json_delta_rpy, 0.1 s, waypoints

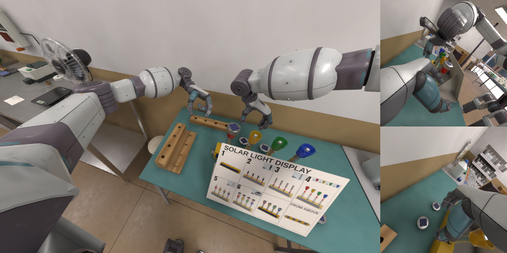R 699 -119 195, -9 1 -100, 15 -99 -2, 71, tips 21 12 153, 34 104 155, 9 105 155. L 624 153 249, -88 -19 -44, -21 98 0, 36, tips 21 -19 153, 21 -97 155, 9 -55 93. Base. Camera 158 28 691, 62 23 -75, 35 -94 0

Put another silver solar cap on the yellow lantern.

{"right": {"position": {"x": 12.1, "y": -9.8, "z": -74.9}, "rotation": {"roll": -0.6, "pitch": 1.3, "yaw": -12.1}, "thumb": {"thumb_x": 0.1, "thumb_y": -0.1, "thumb_z": 0.0}, "index": {"index_x": 0.0, "index_y": 0.2, "index_z": 0.0}, "middle": {"middle_x": 0.0, "middle_y": 0.2, "middle_z": 0.0}}, "left": {"position": {"x": 0.2, "y": 10.9, "z": -7.0}, "rotation": {"roll": 0.1, "pitch": -0.3, "yaw": -0.4}, "grip": 0.31, "thumb": {"thumb_x": 0.6, "thumb_y": 1.0, "thumb_z": 0.2}, "index": {"index_x": 0.0, "index_y": 0.1, "index_z": 0.0}, "middle": {"middle_x": 0.0, "middle_y": -0.1, "middle_z": -0.2}}, "base": {"forward": 0.1, "left": 0.0, "turn_left": 0.0}}
